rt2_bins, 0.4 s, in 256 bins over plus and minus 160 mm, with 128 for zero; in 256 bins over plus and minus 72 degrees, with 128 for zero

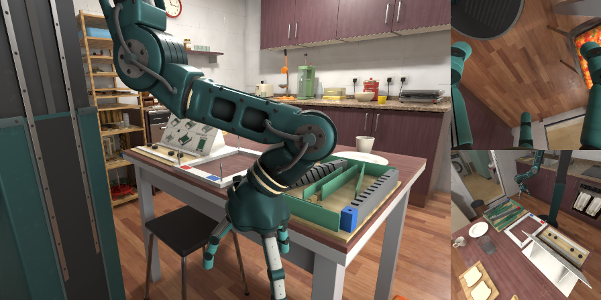R 329 -29 18, 0 0 -100, 100 0 0, 148, tips 0 -84 153, 73 42 153, -73 42 153. Base. Camera 377 -381 322, -25 93 -26, 97 26 -2

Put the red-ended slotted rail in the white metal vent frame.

0 128 128 128 128 128 128 0 128 128 128 128 128 128 128 128 128 134 128 132
